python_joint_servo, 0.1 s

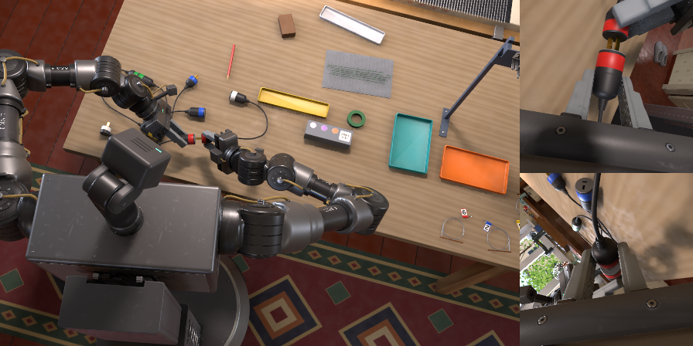R joints 27 50 -64 138 -16 -46 -10, 407 -108 85, 56 62 -54, -61 -13 -78, 27. L joints 78 22 -101 103 -39 13 -84, 405 -35 80, -30 -66 -69, -88 -9 47, 29. Torso joints 712. Base. Camera -220 -224 1571, 34 -2 -94, 7 -100 5
right.servo_j([0.466, 0.880, -1.109, 2.403, -0.286, -0.799, -0.173])
right.gripper.move(0.027)
left.servo_j([1.361, 0.382, -1.762, 1.806, -0.685, 0.220, -1.458])
left.gripper.move(0.029)
torso.move(0.712)
base.move(0.000, 0.000, 0.000)

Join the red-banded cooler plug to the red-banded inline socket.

right.servo_j([0.466, 0.875, -1.109, 2.403, -0.285, -0.802, -0.174])
right.gripper.move(0.000)
left.servo_j([1.360, 0.379, -1.762, 1.803, -0.685, 0.220, -1.458])
left.gripper.move(0.000)
